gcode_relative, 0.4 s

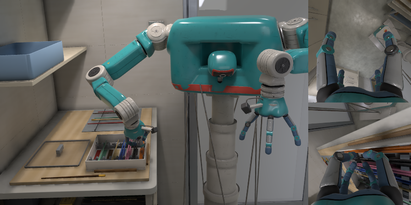R 276 -293 850, -57 -6 -82, 58 -74 -34, 25, tips 0 -19 123, 19 0 123, 0 19 123, -19 0 123. L 504 205 1011, 0 0 -100, 0 -100 0, 126, tips 0 73 123, 73 0 123, 0 -73 123, -73 0 123. Base. Camera 1394 208 1387, -89 -34 -29, -35 94 -4

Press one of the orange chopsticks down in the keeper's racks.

T1 G91 G1 X-1.3 Y0.3 Z-1.5 A-0.1 B0.4 C-0.4 S25.4
